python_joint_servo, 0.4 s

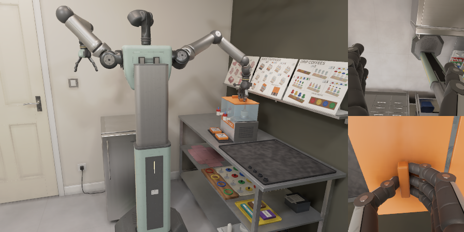R joints -31 126 -85 84 36 35 122, 122 -786 337, 3 0 -100, 99 -11 3, 10, tips 0 -17 145, 23 11 146, 0 11 147, -23 11 147. L joints 0 137 9 121 -69 43 -137, 392 398 564, 0 0 -100, 0 -100 0, 126, tips 0 76 145, 23 -74 147, 0 -74 147, -23 -74 147. Torso joints 936. Base. Camera -1556 264 728, 93 -26 -27, -27 -96 1
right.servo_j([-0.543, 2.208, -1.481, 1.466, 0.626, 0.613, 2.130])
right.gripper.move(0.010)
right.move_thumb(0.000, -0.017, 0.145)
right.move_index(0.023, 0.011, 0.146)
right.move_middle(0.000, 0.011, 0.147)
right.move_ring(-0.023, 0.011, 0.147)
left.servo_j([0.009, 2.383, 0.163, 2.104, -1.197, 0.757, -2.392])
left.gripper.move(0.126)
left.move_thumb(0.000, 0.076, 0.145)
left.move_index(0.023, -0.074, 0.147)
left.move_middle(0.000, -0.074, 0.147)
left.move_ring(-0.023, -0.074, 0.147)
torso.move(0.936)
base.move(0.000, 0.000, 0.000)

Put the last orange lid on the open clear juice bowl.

right.servo_j([-0.546, 2.197, -1.471, 1.461, 0.616, 0.608, 2.126])
right.gripper.move(0.000)
right.move_thumb(0.000, 0.012, 0.130)
right.move_index(0.023, -0.003, 0.140)
right.move_middle(0.000, -0.005, 0.139)
right.move_ring(-0.023, -0.006, 0.139)
left.servo_j([0.006, 2.384, 0.166, 2.105, -1.196, 0.757, -2.389])
